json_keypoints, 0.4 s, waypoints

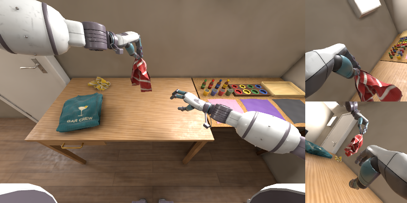R 578 -156 998, 46 54 -71, 45 54 71, 70, tips 21 13 154, 30 103 155, 6 103 155. L 708 76 1253, 38 -27 -88, -73 50 -47, 0, tips 22 -48 154, 32 -61 154, 7 -60 154. Base. Head 0 49. Camera 107 0 1545, 66 0 -75, 0 -100 0
{"right": {"points": [523.7, -220.5, 1083.3, 557.9, -180.3, 966.5, 598.7, -131.4, 1029.9], "thumb": [21.2, 12.8, 153.6], "index": [29.8, 102.6, 154.9], "middle": [5.9, 103.4, 154.5]}, "left": {"points": [662.1, 108.7, 1358.9, 700.6, 81.3, 1248.2, 715.2, 71.2, 1257.5], "thumb": [22.0, -47.9, 153.9], "index": [31.6, -61.0, 154.5], "middle": [7.5, -59.7, 154.1]}, "base": [0.0, 0.0, 0.000], "head": [0.001, 0.848]}

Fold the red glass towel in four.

{"right": {"points": [534.5, -220.3, 1089.8, 563.5, -173.4, 976.3, 603.5, -132.9, 1030.4], "thumb": [21.2, 19.8, 153.6], "index": [29.8, 97.6, 154.9], "middle": [5.9, 98.2, 154.5]}, "left": {"points": [662.0, 108.7, 1359.0, 700.6, 81.3, 1248.3, 715.1, 71.2, 1257.6], "thumb": [25.2, -80.9, 139.5], "index": [28.4, -41.3, 145.6], "middle": [6.5, -50.4, 149.1]}, "base": [0.0, 0.1, 0.000]}
